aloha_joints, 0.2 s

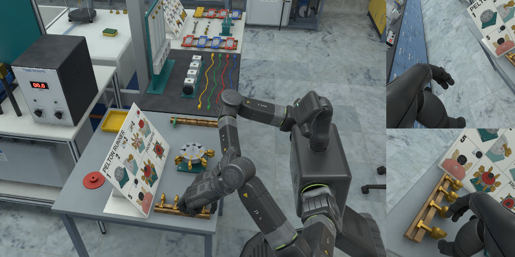R joints 112 5 -98 106 66 -89 106, 446 73 74, 0 -1 -100, 100 -7 0, 42, tips 15 18 124, 24 75 125, 6 75 125, -10 41 66, -21 39 60. L joints 152 63 -102 102 99 -92 38, 439 324 340, 0 0 -100, -100 0 0, 62, tips 15 -8 124, 24 -85 126, 7 -85 125, -10 -40 66, -21 -39 59. Torso joints 214. Base. Camera 375 935 1210, 9 -74 -66, -99 -11 -2
[2.656, 1.102, -1.781, 1.775, 1.724, -1.612, 0.661, 0.64, 0.015, -0.008, 0.124, 0.024, -0.085, 0.126, 0.007, -0.085, 0.125, -0.010, -0.040, 0.066, -0.021, -0.039, 0.059, 1.948, 0.096, -1.713, 1.849, 1.155, -1.555, 1.844, 0.44, 0.015, 0.018, 0.124, 0.024, 0.075, 0.125, 0.006, 0.075, 0.125, -0.010, 0.041, 0.066, -0.021, 0.039, 0.060, 0.214, 0.000, 0.000, 0.000]

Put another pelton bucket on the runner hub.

[2.656, 1.101, -1.781, 1.775, 1.724, -1.612, 0.661, 0.65, 0.015, -0.008, 0.124, 0.024, -0.085, 0.126, 0.007, -0.085, 0.125, -0.010, -0.040, 0.066, -0.022, -0.039, 0.059, 1.948, 0.102, -1.714, 1.855, 1.154, -1.555, 1.844, 0.44, 0.015, 0.018, 0.124, 0.024, 0.075, 0.126, 0.006, 0.075, 0.125, -0.010, 0.041, 0.067, -0.021, 0.039, 0.059, 0.214, 0.000, 0.000, 0.000]
